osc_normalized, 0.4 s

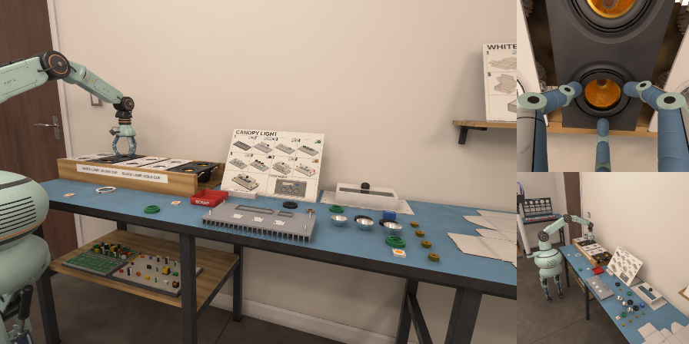R -42 -655 914, 1 0 -100, 89 -45 0, 63, tips 0 -40 147, 34 20 147, -34 20 147. Base. Camera -1104 465 1150, 29 -93 -22, -95 -30 3

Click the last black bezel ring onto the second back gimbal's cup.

[-0.002, -0.002, -0.023, 0.000, 0.000, 0.000, 0.22, 0.000, 0.044, -0.001, -0.025, -0.012, -0.002, 0.033, -0.019, 0.003, 0.000, 0.000, 0.000]
